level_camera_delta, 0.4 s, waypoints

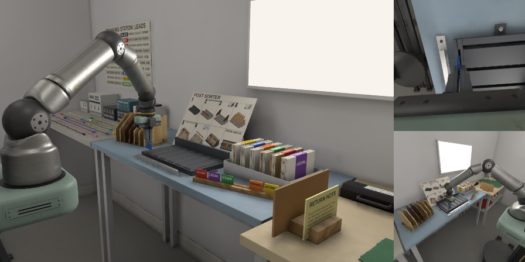R -218 366 1467, 0 100 0, 77 0 64, 3. Base. Camera 1238, 0 21 98, 100 0 0

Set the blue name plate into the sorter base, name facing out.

R500508500500500500497 B500500500
